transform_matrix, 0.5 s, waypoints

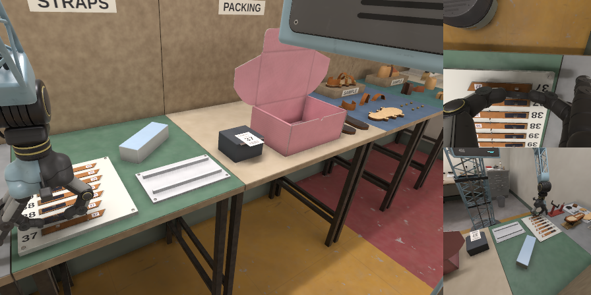R 584 403 35, 1 1 -100, 15 99 1, 38, tips 0 -31 158, 30 114 166, 0 30 160, -30 105 171. Base. Camera 12 442 496, 64 -60 -49, -66 -75 5
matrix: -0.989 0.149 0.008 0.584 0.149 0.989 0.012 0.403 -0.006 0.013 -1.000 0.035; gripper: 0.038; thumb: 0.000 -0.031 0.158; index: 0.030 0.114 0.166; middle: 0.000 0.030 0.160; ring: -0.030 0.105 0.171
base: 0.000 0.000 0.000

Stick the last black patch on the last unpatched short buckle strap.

matrix: -0.990 0.139 -0.005 0.584 0.139 0.990 0.008 0.403 0.006 0.007 -1.000 0.029; gripper: 0.023; thumb: 0.000 -0.028 0.157; middle: 0.000 0.027 0.159
